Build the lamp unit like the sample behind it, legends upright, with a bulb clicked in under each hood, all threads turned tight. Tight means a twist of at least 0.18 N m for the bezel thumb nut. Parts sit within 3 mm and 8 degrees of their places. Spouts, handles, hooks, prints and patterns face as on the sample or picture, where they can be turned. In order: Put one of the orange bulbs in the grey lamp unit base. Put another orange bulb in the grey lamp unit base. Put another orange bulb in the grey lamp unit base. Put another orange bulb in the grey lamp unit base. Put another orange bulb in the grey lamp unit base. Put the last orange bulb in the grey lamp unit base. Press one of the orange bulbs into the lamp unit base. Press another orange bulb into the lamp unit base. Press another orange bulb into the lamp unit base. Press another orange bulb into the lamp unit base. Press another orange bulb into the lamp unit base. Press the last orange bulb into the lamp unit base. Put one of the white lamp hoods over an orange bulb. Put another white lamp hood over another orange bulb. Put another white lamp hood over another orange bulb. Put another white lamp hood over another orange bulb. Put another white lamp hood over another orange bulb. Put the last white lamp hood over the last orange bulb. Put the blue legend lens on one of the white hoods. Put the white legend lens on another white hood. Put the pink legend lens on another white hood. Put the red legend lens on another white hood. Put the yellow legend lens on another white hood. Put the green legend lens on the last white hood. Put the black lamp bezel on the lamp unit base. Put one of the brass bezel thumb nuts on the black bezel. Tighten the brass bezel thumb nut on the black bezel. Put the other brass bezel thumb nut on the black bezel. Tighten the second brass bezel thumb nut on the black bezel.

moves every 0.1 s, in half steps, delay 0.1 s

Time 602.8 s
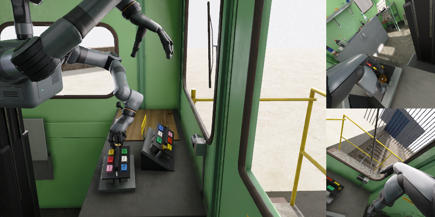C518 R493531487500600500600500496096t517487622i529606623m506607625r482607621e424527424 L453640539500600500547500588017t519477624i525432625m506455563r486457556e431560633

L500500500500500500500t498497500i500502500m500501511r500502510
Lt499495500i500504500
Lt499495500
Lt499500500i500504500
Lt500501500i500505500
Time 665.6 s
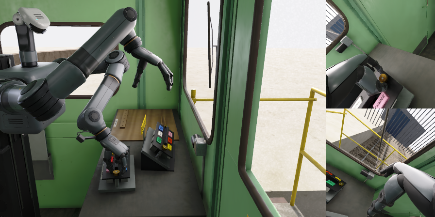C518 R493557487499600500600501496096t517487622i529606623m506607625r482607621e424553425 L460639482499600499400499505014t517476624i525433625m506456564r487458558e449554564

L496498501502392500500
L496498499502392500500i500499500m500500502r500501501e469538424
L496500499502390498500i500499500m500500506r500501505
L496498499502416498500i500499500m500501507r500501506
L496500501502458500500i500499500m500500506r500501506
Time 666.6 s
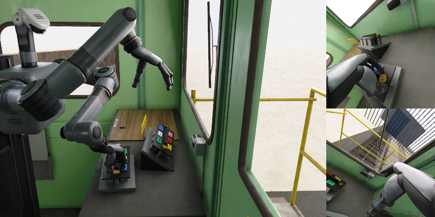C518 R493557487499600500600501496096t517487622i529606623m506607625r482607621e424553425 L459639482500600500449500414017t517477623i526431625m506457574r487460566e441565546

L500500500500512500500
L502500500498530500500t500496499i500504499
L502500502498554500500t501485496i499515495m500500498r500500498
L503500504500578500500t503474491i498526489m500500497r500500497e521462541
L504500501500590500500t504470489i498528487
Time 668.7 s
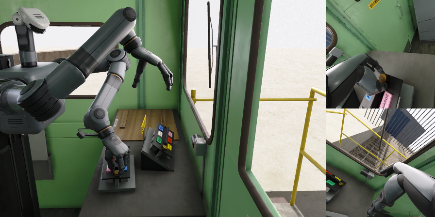C518 R493557487499600500600501496096t517487622i529606623m506607625r482607621e424553424 L461639482500600500413500548011t517474623i525435625m506456564r487459557e450550576

L496500501500396498500t500503500i500497500e488524423
L496500499502390498500t500503500i500497500
L496498499502390498500t501503500
L496500501502392498500t501501500m500500501r500500501e474544427
L496500501502392500500i500499500m500500504r500500504
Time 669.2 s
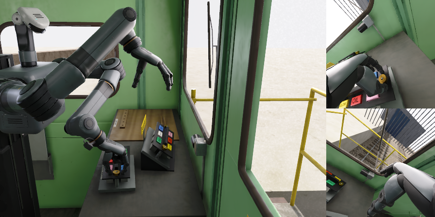C518 R493557487499600500600501496096t517487622i529606623m506607625r482607621e424553424 L460639482500600499410500457017t517477623i525431625m506456565r487459558e447558558

L496498499502398500500m500500506r500501506e468540438
L496498499502436500500t499499500m500500506r500501506
Lm500500506r500500505
hold
L498500502m500500503
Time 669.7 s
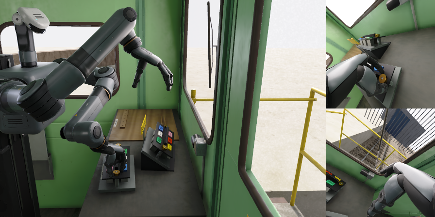C518 R493557487499600500600501496096t517487622i529606623m506607625r482607621e424553424 L459639482500600500449500414016t517477623i526431625m506457573r487460566e441566546

Lt500498500i500503500r500500501
Lt500496500i499505500
L500500498500504500500t500496500
L500500500500520500500t500499500i500501500
L502500502500540500500t501489498i499510497m500500499r500500499
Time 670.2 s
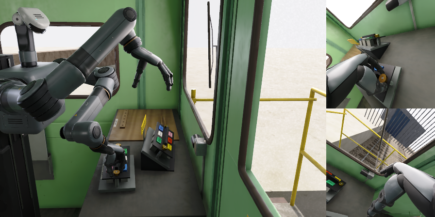C518 R493558487499600500600501496096t517487622i529606623m506607625r482607621e424553424 L459639482500600500446500416012t516474623i525435625m506457575r487460566e441566546

L504500501498566500500t503476492i498524490m500500497r500500497
L504500501498586500500t504465485i497533483e524460549
L504500501500594500500t505469487i498530485m500500497r500500497
L504498501500594500500t507470489i498528487m500500497r500500497
L502498502500596500500t508473491i498526489m500500497e519462568
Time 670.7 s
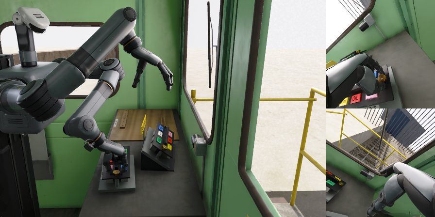C518 R493557487499600500600501496096t517487622i529606623m506607625r482607621e424553424 L460640481500600500405500470007t512470622i525438624m506456571r487460563e446558556

L504498501498596500500t508477492i498522491m500500497r500500497
L504498501498596502500t508483495i499516494m500500497r500500497e514474577
L504500501500590502500t508488497i499512496m500500497
L502500500500556500500t506491498i499509497m500500497r500499497
Lt504493499i500507498m500500497
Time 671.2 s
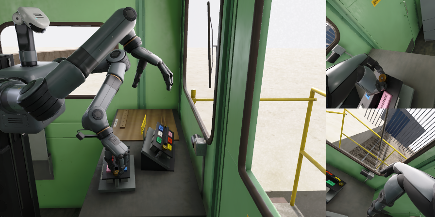C518 R493557487499600500600501496096t517487622i529606623m506607625r482607621e424553424 L460639482501600501415500553009t517472623i525436625m506456566r487460558e451551576

Lt502495499i500506499m500499498r500499499
Lt501493498i499507498r500498500
L500500500t502490497i499509497
Lt502490498r500499499
Lt501495499i500504499
Lt500501500i500500501r500501500
L500500500500476500500t500501500i500499500e497498482
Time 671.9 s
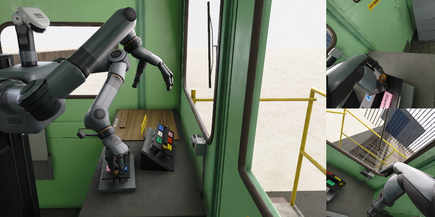C518 R493558487499600500600501496096t517487622i529606623m506607625r482607621e424553424 L461639482500600500416500554011t517473623i525436625m506455564r486457557e451551576

L498500502500434500500t500502500i500498500
L498500502500404500500t500502500i500497500e488518427
L496500501500392500500t500503500i500497500
L496500501502390498500i500496500
L494500501502390500500t501502500i500498500e475542419
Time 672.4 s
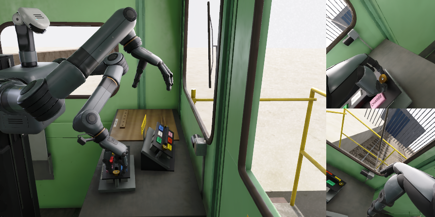C518 R493557487499600500600501496096t517487622i529606623m506607625r482607621e424553424 L460639482500600499400500496015t516476623i525433625m506455564r487458557e449554564

L496500501502392500500t501500500i500498500m500500501r500500501
L496500499502392500500m500501504r500501504
L496500499502416500500m500500506r500501505e471522448
L496500501502458500500m500500506r500501505
Lm500500505r500501505
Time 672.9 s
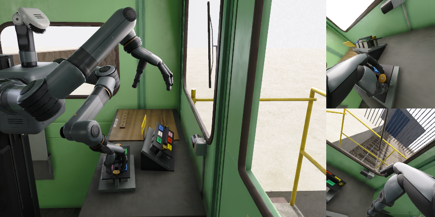C518 R493558487499600500600501496096t517487622i529606623m506607625r482607621e424553424 L459640482500600500445499417017t517477623i526431625m506456567r487459560e442564546

Lm500500504
Lm500500503r500500503
Lt500496500i500505500m500500503r500500502
hold
L500500500500512500500t500496500
